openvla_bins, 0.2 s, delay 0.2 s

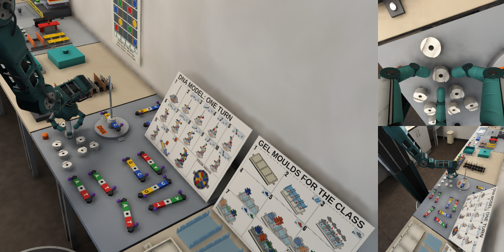R -477 25 1536, -8 79 61, 98 18 -10, 46, tips 0 -31 136, 27 16 136, -27 16 136. Base. Camera 1016, 8 -79 -61

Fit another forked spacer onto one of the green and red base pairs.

128 131 130 128 128 128 63 128 130 128 127 128 128 129 128 128 128 128 128
